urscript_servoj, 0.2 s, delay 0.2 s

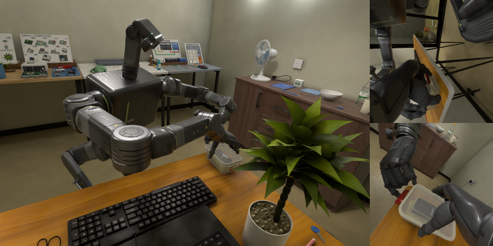R joints 106 14 -94 97 79 -45 28, 483 142 57, -7 14 -99, 46 88 9, 96, tips 15 -14 122, 21 105 125, 3 100 126, -13 101 122, -27 94 108. L joints 31 72 -19 121 119 -63 -118, 421 215 32, 55 -44 -71, 63 78 0, 37, tips 16 -11 124, 15 -83 126, 6 -44 75, -10 -40 66, -22 -39 60. Torso joints 128. Base. Camera 738 -559 535, -49 75 -43, 82 57 6
servoj([1.8551, 0.2450, -1.6361, 1.6994, 1.3872, -0.7841, 0.4873]) # right
rq_move(0) # right
set_thumb([0.015, -0.014, 0.122]) # right
set_index([0.021, 0.105, 0.125]) # right
set_middle([0.003, 0.100, 0.126]) # right
set_ring([-0.013, 0.101, 0.122]) # right
set_little([-0.027, 0.094, 0.108]) # right
servoj([0.5383, 1.2558, -0.3362, 2.1083, 2.0796, -1.1038, -2.0625]) # left
rq_move(155) # left
set_thumb([0.016, -0.011, 0.124]) # left
set_index([0.015, -0.083, 0.126]) # left
set_middle([0.006, -0.044, 0.075]) # left
set_ring([-0.010, -0.040, 0.066]) # left
set_little([-0.022, -0.039, 0.060]) # left
set_torso([0.128])
set_base([0.000, 0.000, 0.0000])

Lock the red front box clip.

servoj([1.8541, 0.2448, -1.6357, 1.6980, 1.3910, -0.7842, 0.4857]) # right
rq_move(25) # right
set_thumb([0.015, 0.017, 0.127]) # right
set_index([0.020, 0.094, 0.127]) # right
set_middle([0.004, 0.084, 0.126]) # right
set_ring([-0.013, 0.098, 0.123]) # right
set_little([-0.028, 0.092, 0.109]) # right
servoj([0.5187, 1.3082, -0.2868, 2.1365, 2.1339, -1.1005, -2.0556]) # left
set_thumb([0.016, -0.010, 0.124]) # left
set_little([-0.021, -0.039, 0.060]) # left
set_base([0.000, 0.000, -0.0002])
